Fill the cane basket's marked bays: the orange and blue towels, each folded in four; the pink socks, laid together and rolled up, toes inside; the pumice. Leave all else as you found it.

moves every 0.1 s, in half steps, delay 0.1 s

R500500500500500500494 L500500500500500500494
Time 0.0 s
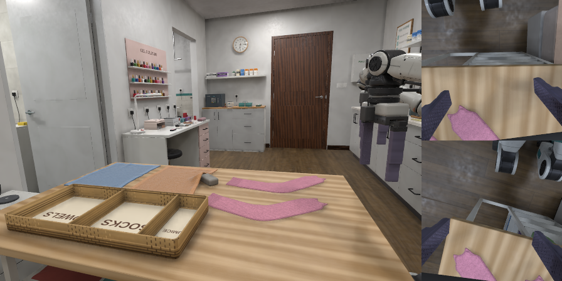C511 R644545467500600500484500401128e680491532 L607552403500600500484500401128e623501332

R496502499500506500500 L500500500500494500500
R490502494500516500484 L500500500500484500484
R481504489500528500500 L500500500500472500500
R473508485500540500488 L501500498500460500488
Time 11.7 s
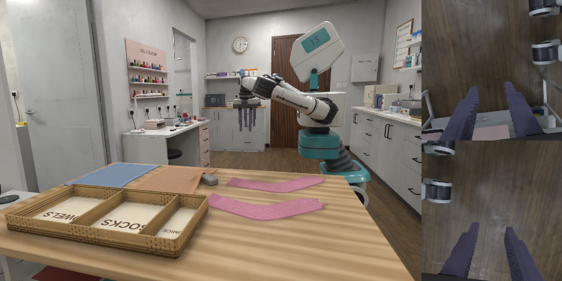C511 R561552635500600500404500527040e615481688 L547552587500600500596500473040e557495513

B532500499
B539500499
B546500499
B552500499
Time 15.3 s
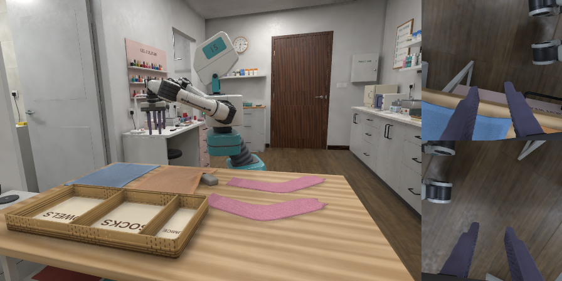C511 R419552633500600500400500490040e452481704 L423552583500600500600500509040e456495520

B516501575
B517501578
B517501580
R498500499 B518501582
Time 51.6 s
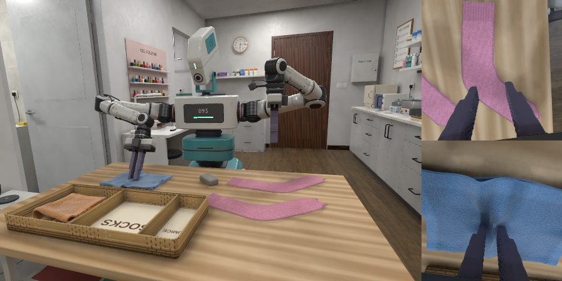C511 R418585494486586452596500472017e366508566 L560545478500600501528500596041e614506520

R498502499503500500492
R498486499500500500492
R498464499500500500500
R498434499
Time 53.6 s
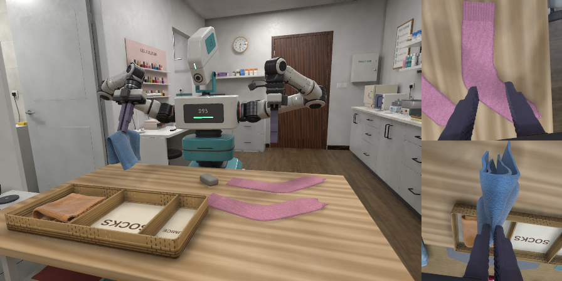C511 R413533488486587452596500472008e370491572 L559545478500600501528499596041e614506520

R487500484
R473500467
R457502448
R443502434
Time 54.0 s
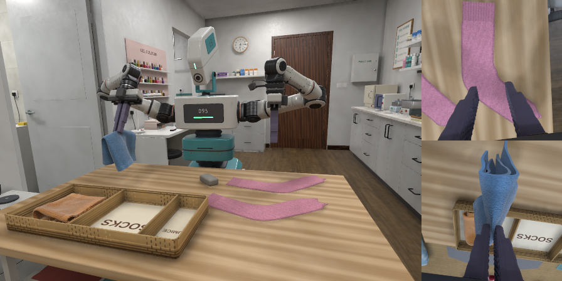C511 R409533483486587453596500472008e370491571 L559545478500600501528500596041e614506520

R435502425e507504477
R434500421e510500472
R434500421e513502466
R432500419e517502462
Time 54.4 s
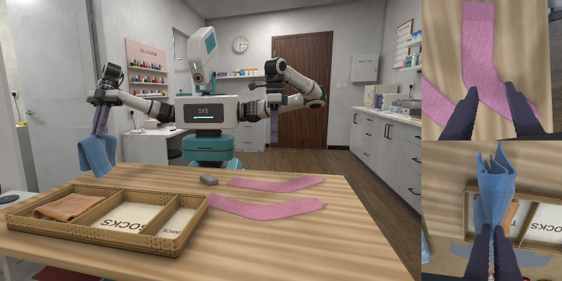C511 R395533467487587453596500472008e371492565 L559545478500600500528500596041e614506520

R432500419
R433500418
R433500418
R435500419
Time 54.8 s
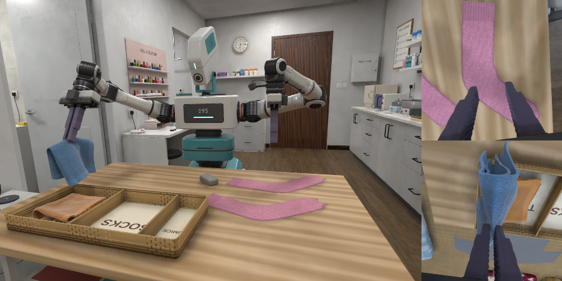C511 R379534449487587453596499472008e376493555 L559545478500600500528500596041e614506520

R441504427
R448510435
R469530450
R497558469
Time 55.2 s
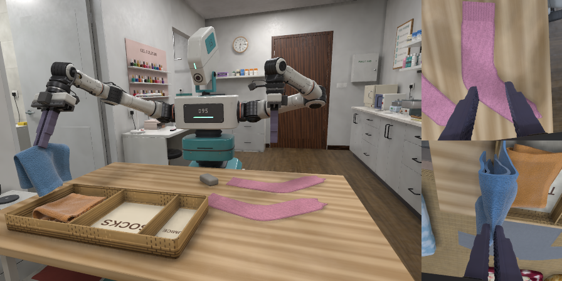C511 R367536435487587453596499472008e387496539 L560545478500600500528500596041e614506520

R527568481
R548560483
R562552482
R567552483500498500500
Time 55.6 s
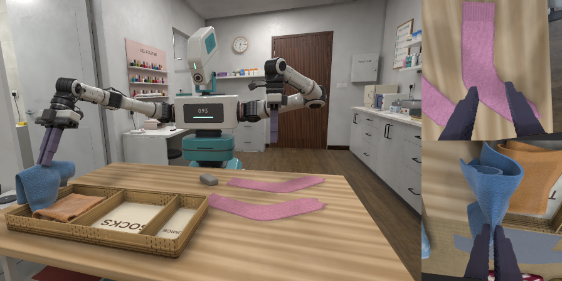C511 R374550430486587452596500472008e387502536 L559545478500600501528500596041e614506520

R565554482
R564556483
R561556483e520510480
R557554485
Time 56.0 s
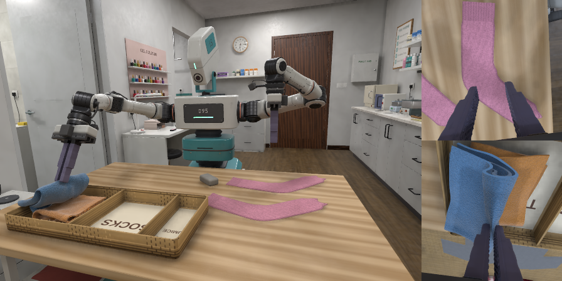C511 R388562426486587452596500472008e389505533 L559545478500600501528499596041e614506520

R550548487
R542542488
R533534491
R529528493500500500535
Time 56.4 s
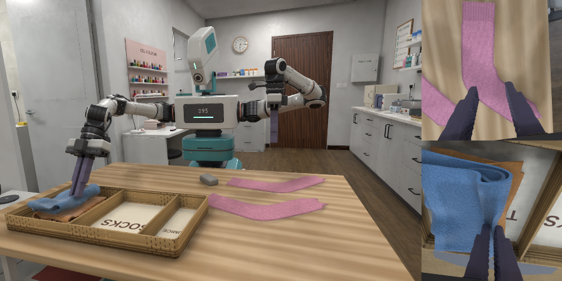C511 R398572423486587452596500472008e394508529 L559545478500600501528499596041e614506520

R519520495
R508508496
R500498500
R499496502
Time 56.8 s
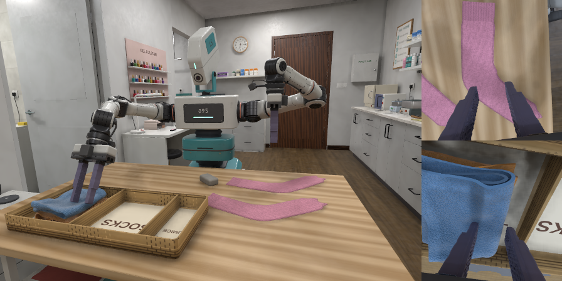C511 R402575422486587452596500472042e396510527 L560545478500600501528499596041e614506520

hold
R500498500
hold
hold
R500498500
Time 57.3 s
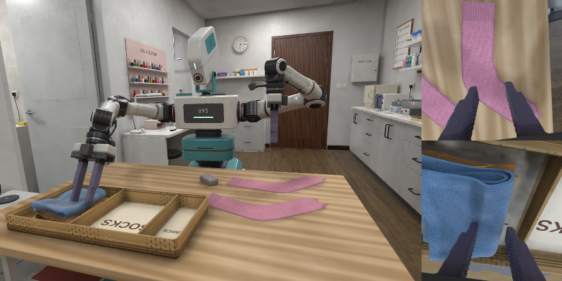C511 R402575422486587452596500472042e396510528 L559545478500600501528499596041e614506520

R500482506
R503464513
R506442524504500498500
R510426535508500496500
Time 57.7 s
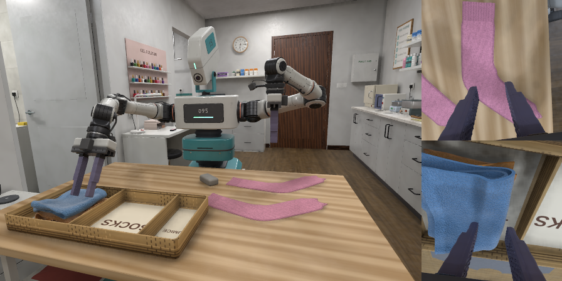C511 R402569424486587453596500472043e395508529 L559545478500600501528499596041e614506520

R512422544514500496500
R514430548519500495500
R513448540519500495500
R510466529515500494500
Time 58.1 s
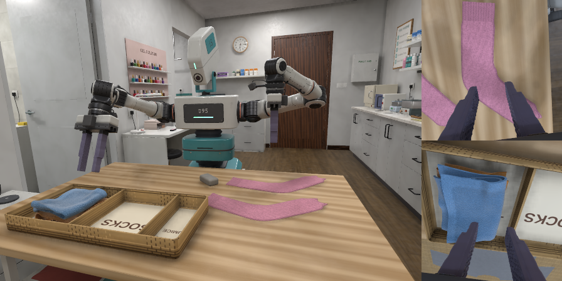C511 R405553433489592462596500472043e394499532 L560545478500600501528499596041e614506520

R504482514
R502496504
hold
hold
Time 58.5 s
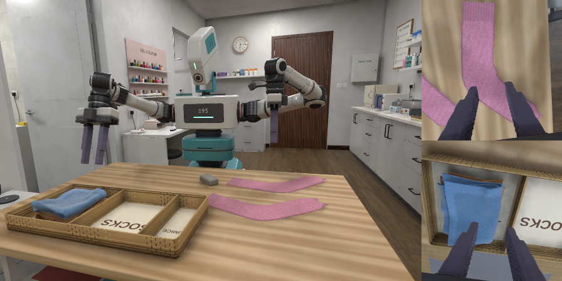C511 R406550436491594467596499472043e396497531 L559545478500600501528499596041e614506520

R517504511503506497500 L507504504500498500500
R538506524505512494497 L518508507500496500500
R560508535509520489500 L531512510500494500500
R578512544512526486500 L538516514500494500497
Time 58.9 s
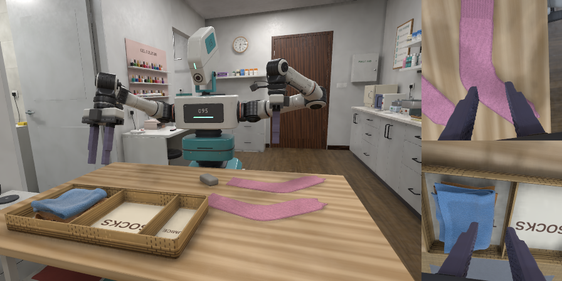C511 R411551440492595470594497466043e396496532 L562546478500600500526500597041e615507521

R589516549514528483500e515486497 L544518516500492500500
R593516554515530482500e517488496 L545518517500492500495
R594516556515532482500 L545520517500492500500
R596514554515532482496 L544520516498492499500
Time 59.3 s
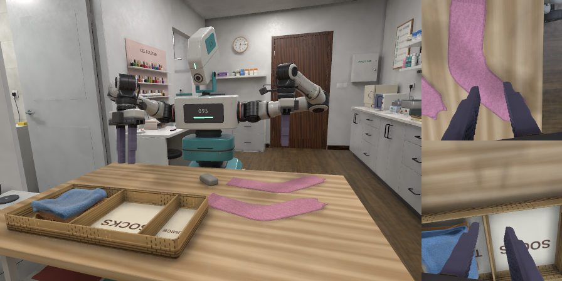C511 R431554451499598481583490445040e399494531 L572550482500600500520500598036e621511529

R596514554515532482500 L544518516498492499500
R596516554517534480500 L547518516501492498500
R595516551515534479500 L547518516501490498500
R595514551514534480497 L544518516500490500496
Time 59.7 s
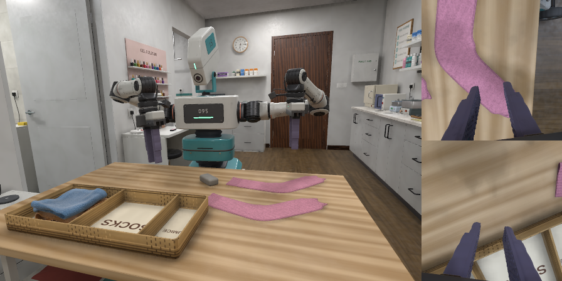C511 R453557463509599491565487425036e402494529 L582554485500600500514500599036e626516537

R597514553514532480500e514498493 L544518516500492500500
R597514553517532480500e514498493 L545518517500492500495
R595514551517534480500 L545520517500492500500
R595512551514534480500 L544520516500492500500
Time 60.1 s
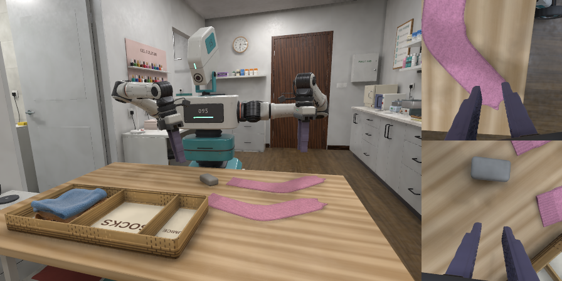C511 R474561474522598498542489410033e405494528 L592558489500600500507500600031e630520546

R595512551514532480500 L545518515501492498500
R595512551515530482496 L545518515501490498497
R591512548514530483500 L544518516500492500500
R582510543511528483500e521496494 L540516515498492499500e505520531
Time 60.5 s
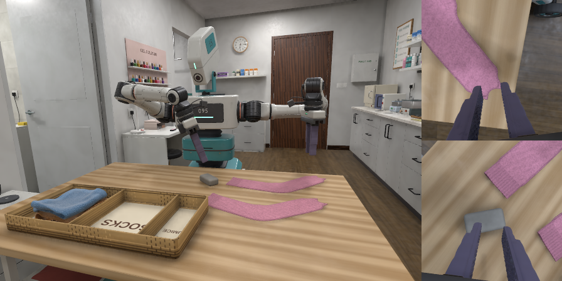C511 R495564485535594502517495402033e408495526 L602562492500600500501500600028e632524554

R564508533509520486500e518492497 L529512512498494499500
R544506522506514492500e514498496 L520508507500496500500
R522502511504506495500e505502497 L510504503
hold
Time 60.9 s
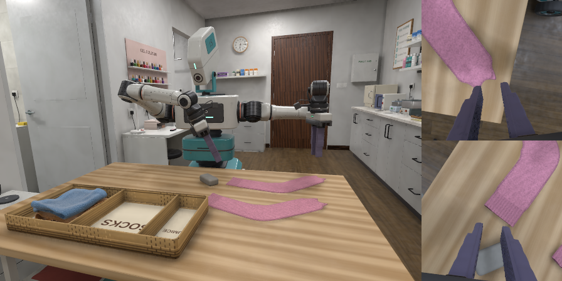C511 R508565492542591502503500400029e413494524 L608565495500600500497500600028e632527559

R500500500 L500500500
hold
R500500500
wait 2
R514514502498502499500 L496514499
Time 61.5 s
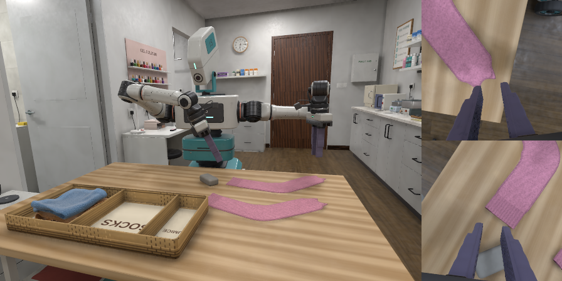C511 R508565492543590502503501400029e413494524 L608565495500600500497500600028e632527560

R534530503497502500500 L492532501497502500500
R553548505494500500500 L487550500496502499500
R564556504 L484562500496502499500
R559554505496502499500 L484558500496500502500
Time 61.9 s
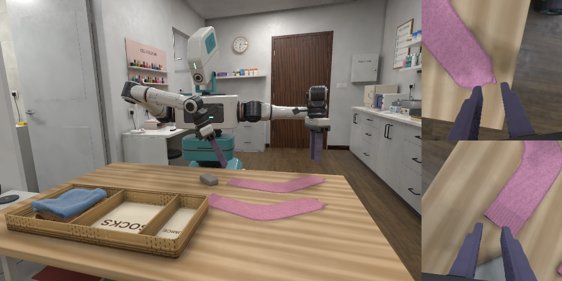C511 R515571492543590500503498400029e419495522 L606571495501600498498502600028e633528562

R547546503496502499500 L487548500496500502500e500512518
R533534501496502499500 L490536499
R523526501 L493528499
R512526502498500499500 L497526500
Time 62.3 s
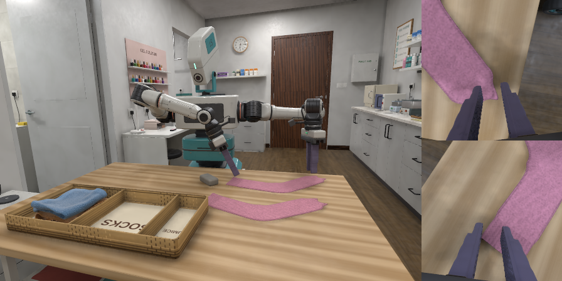C511 R526582493543590497502496400029e429499519 L604582495500600496498504600028e633529565

R504524501498500499490 L499526502497500500490
R501514498 L497516500
R503504500500500500481 L497504500500500500481
R503504500
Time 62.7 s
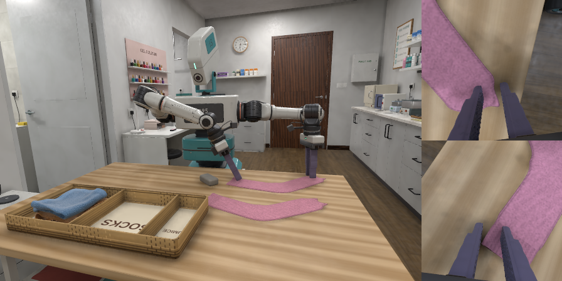C511 R528586493544590496501495400020e431500518 L603587495500600494498506600018e633529567

R503504503502500501495 L497504500502500501495
L497504500500500500495
L497504500
L499504502
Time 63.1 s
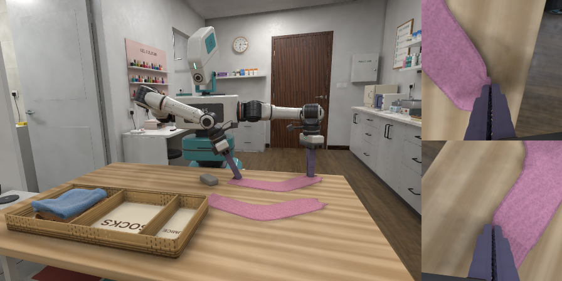C511 R528586493544590496501495400003e431500518 L602587495500600494498506600002e633529566

L502504501
R499504502
R497502500 L503500500
R497486497 L503484497
R498464493500500500500 L502460491
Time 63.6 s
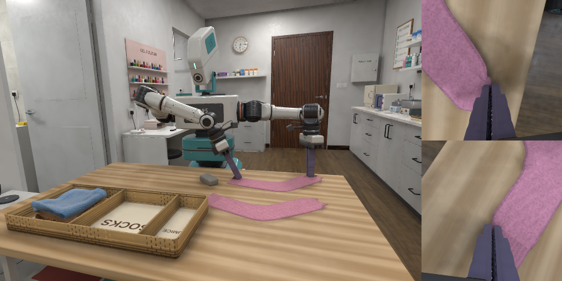C511 R528586493544590496501495400003e431500518 L603587495500600494498506600002e633529566

R499434483500500494500 L501428483
R499412476498500490500 L502408476
R499402470497500482500e464482512 L502400470
R500404469495500478500 L500402469
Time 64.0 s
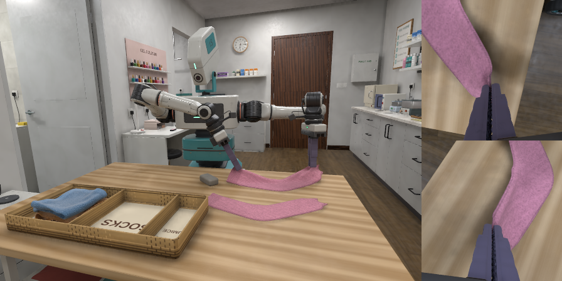C511 R528573490547588495501494400003e428497519 L603573491500600494498506600002e633527560

R499432476496500483500 L499432476
R500464484498500490500 L499464486
R502480491500500494500 L501480490
R499480492500500494500 L501482490
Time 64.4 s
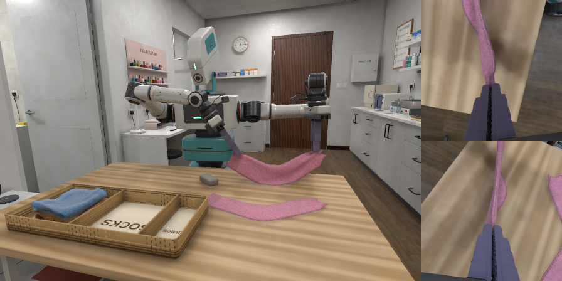C511 R528557484557582493500491400003e421496521 L603557486500600495498505600002e631523551

R499480492498500493500 L498480490500502500500
R499480492498500493500 L496480489
R499480492500500494500 L499480489
R499478489500500494500 L501480490e496488486
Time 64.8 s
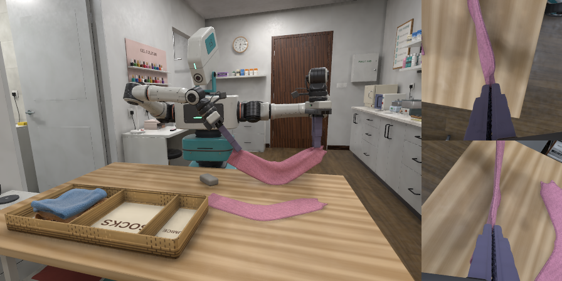C511 R528553483561579492500490401003e419496521 L602553484500600495499505600002e630521547

R499480489497500495500 L501480490e495488491
R489480473494502495500 L490478465496500499500e490478478
R475478445490504497500 L475478430490502497500e481458460
R464482422487506500500 L462484403487504497500e474420462
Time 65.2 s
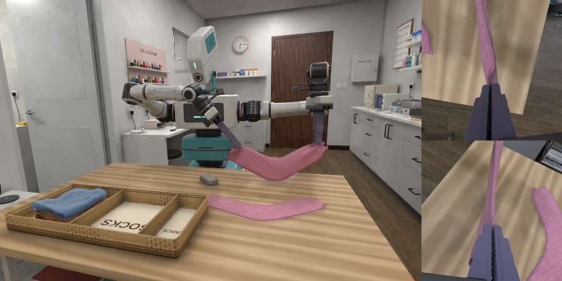C511 R527548479564576490499487401003e417496522 L602548479500600494499506600002e629517543

R459492418485508503500 L457492396484506497500e468420460
R459496418483508504500 L456496387483506496500e462434452
R459500418485508503500 L455502392484506497500e457454446
R459500418485508503500 L454504393483506499500e456466447
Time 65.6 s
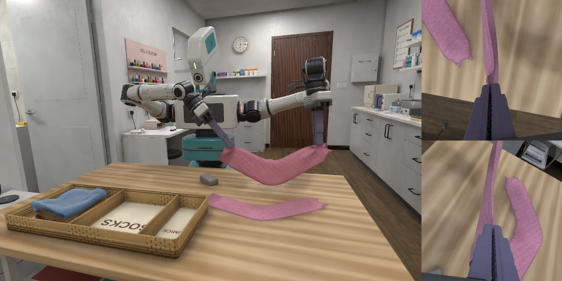C511 R518545462562575478494477403003e416498522 L593545458503599484503516599002e622502533

R459496418483510504500 L454502393483506499500
R459496418485510506500 L454500393483506499500
R458498420485508506500 L454502393483508499500
R458498420483508504500 L452502392481508497500
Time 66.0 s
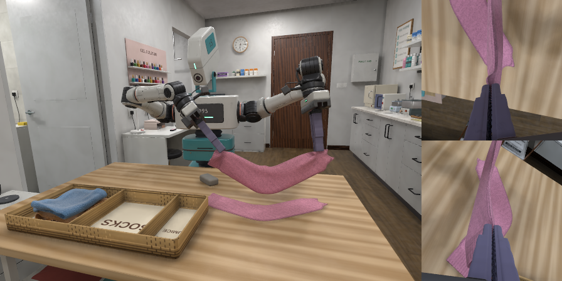C511 R508545444558574466489466407003e417500520 L583545434503596473507527596002e610495521

R459496418483508504500 L454502393483506496500
R459496421485508503500 L454500396484506497500
R461496425485508503500 L456502400484506500500
R469496437486508504500 L463504417486506498500
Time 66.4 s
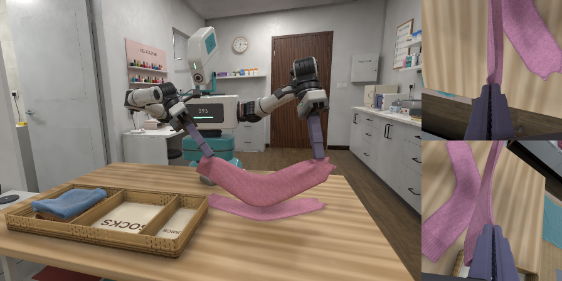C511 R499545426554571455485455412003e420504518 L573545411504592462513538592002e595494507

R476498454490506502500 L473504438488504498500
R486498473494504500500 L483502465
L493502486
R500500500499500502500 L498502496
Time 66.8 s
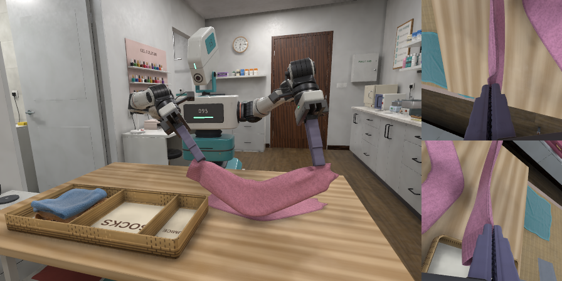C511 R493544415551568447482449416003e424506517 L567545398504589455515544588002e583497500

R500500500
hold
hold
hold
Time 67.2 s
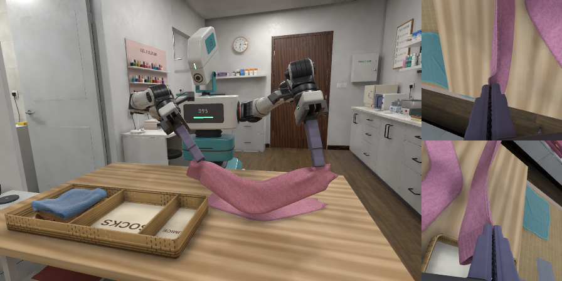C511 R493544415550568447483448416003e425506517 L567545397504589455515544588002e582497500

hold
hold
R503514515507500501500 L503514515507500501500
R505530531517500501500 L504530532517500501500
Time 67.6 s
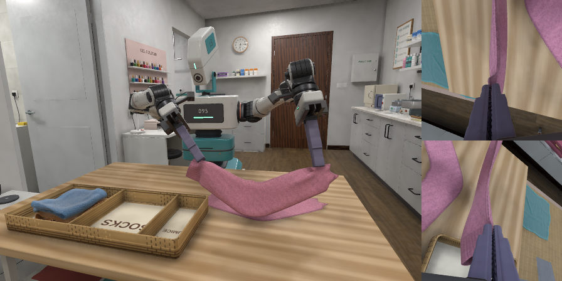C511 R493544415550568447483448416003e425506517 L567545397504589455515544588002e583497500

R507544545526500503500 L507546545523500501500e503504500
R508556556532500506500 L508556556526500501500
R508562562532500506500 L511560562527500502500
R511562562530500504500 L511560562524500502500
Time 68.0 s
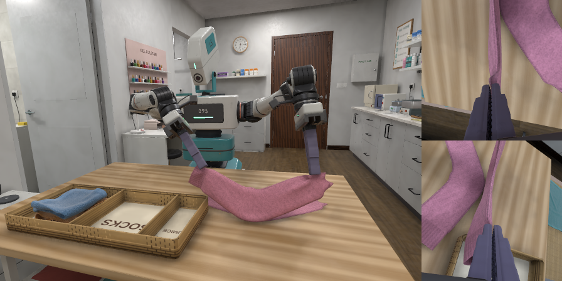C511 R495553425549578460484463408003e425507517 L568555407503595469515530594002e584499500

R508560559527500505500e501508498 L508560562521500502500
R508560562525500505500e500504497 L508560562521500502500
R508560562525500505500 L508560562521500502500
R508558559525500505500 L508560559520500501500
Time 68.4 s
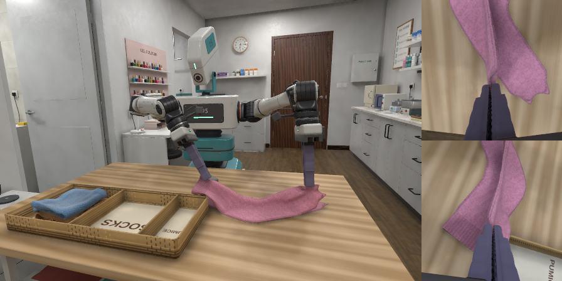C511 R497567438546586477484483403003e425509516 L570568420501599486515514598002e591502502

R508556559523500504500 L509558560517500501500
R509554557519498503500 L509554557514500502500
R505542546 L507542545509500502500
R504528532503500500537 L503528531504500501538
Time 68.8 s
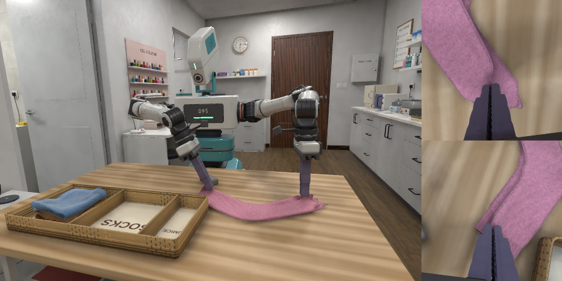C511 R499579451543590492485498401003e424513516 L573581433501600498515502599002e598506505

R501512517 L501512517
hold
R500498500 L500498500
R501496498 L500496500
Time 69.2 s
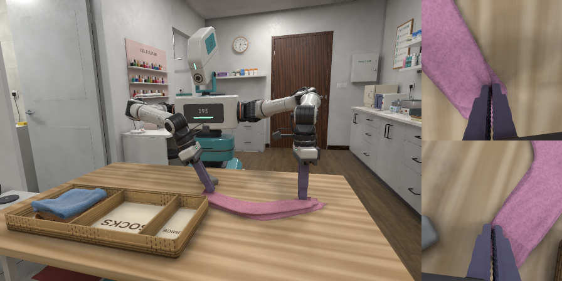C511 R500583456543590493485499401015e421513516 L573584438500600500515500599015e601508507

R501496498
hold
hold
R500482500 L500482500
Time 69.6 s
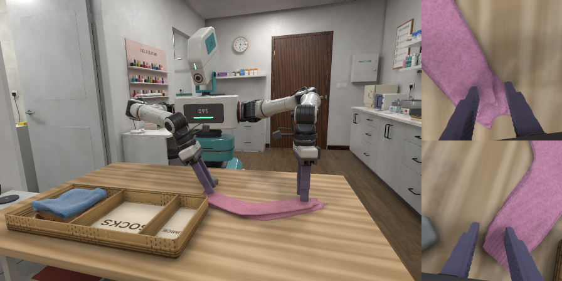C511 R500583455543590493485500401040e421513516 L573584438500600500515500599040e601507507

R496462502502500501500 L503462500500498500500
R478446513502500504500 L512450507500486500500e507476514
R457444526502500507500 L526450516500472503497e517476520
R439456538502498510500 L536466522502458504500
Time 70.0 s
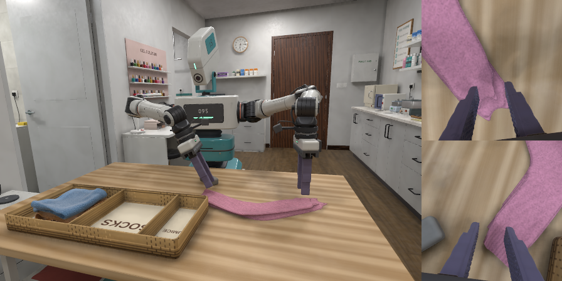C511 R498575457542590494485500401040e420509517 L574577438500600500510500599040e601505508

R430472543503498513500 L541486526502448504500
R429482544503500513500 L541494526503446503500
R430482543502500510500 L539494525505446504500
R432482540502500510500 L538494524503446505500
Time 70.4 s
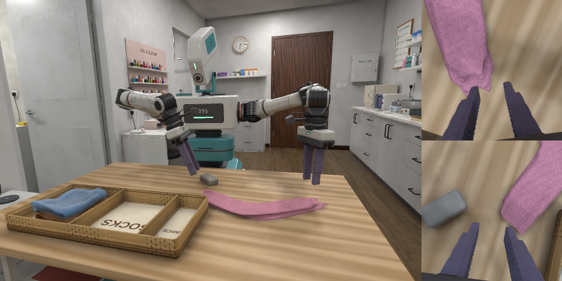C511 R483568466534594495485500401040e408501523 L583572443497600501474499596037e608504514

R435482540504500511500 L538496524502444504496
R437484541504500511500e462474533 L536494522503444503500
R437484538502500510500 L534494521503446503500
R439484538502500510500 L534494521502446504500
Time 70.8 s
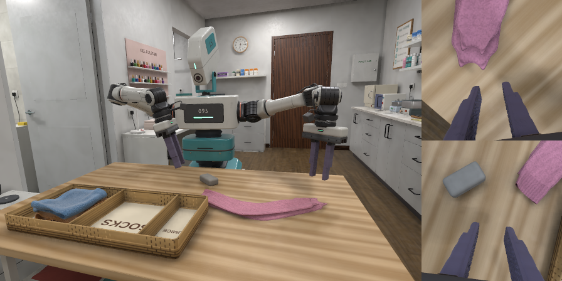C511 R469564475527596496485500401040e397496531 L591571449493600501436495577033e614505521

R441484536504500511500 L534496521502446504500
R441482536504500511500 L534494521503444503500
R438482537502500510500 L534494521505444504497
R437484538502500510500 L536494520502446504500
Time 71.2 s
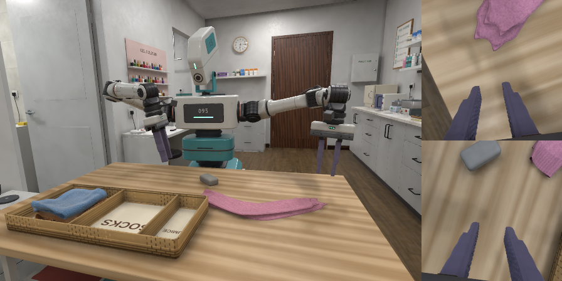C511 R455560483520598497485500401040e389492539 L599570453491600499410492544033e620508527

R439484538502498510500e471486541 L537494521502446504500
R437482538501498511500 L536494522503446503496
R435482540503500513500 L536494522503446503496
R431482541504500511500 L539494522502444504500
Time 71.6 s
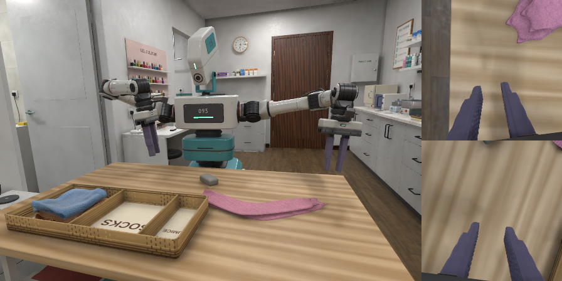C511 R441556492513599498485500401040e382490549 L607568458488599496401488503029e624511534

R431480541504500511500 L542496522503444505500
R431480541503500513500 L540494523505448504500
R434482541501500511500e476498548 L539494522503454503500
R446484533501500508500 L531496519502464501500
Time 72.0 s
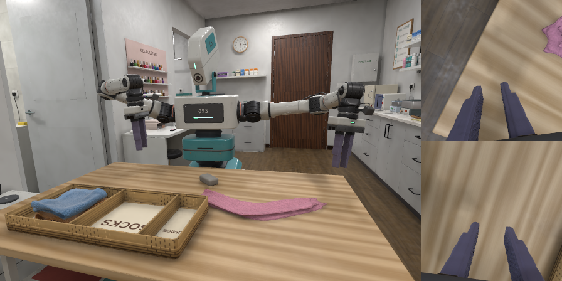C511 R426552501505600499485500401040e375491559 L616567463487599493409485462028e628516541

R462488523502500507500 L522496514502474501500
R481496510 L510498506
R495500503
hold
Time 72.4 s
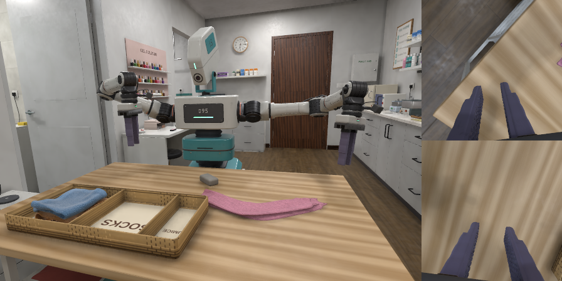C511 R418550506500600500485500401040e372491565 L621566466487599491419485444028e629519544

hold
B500500499
L500502500500498500500 B500500489
L500500500 B500500473
